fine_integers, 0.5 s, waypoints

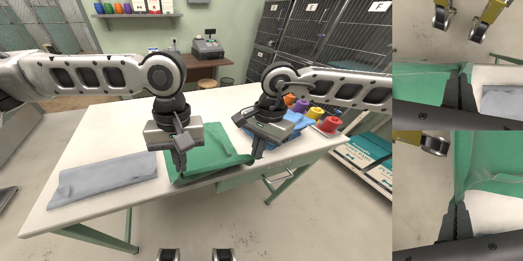R 361 -181 930, -16 -5 -99, 82 55 -16, 2. L 297 36 963, -17 -5 -98, -10 99 -3, 2. Base. Head 0 43. Camera 123 0 1242, 73 0 -68, 0 -100 0
36069,-18056,93030,-14300,-26618,1817,215,29698,3623,96339,1514,-29612,652,190,0,0,0,-12,7493

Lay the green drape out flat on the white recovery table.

40872,-16485,92417,-14958,-24882,3694,0,34917,5353,95362,2069,-27621,1291,199,-3,3,-3,-2,7475
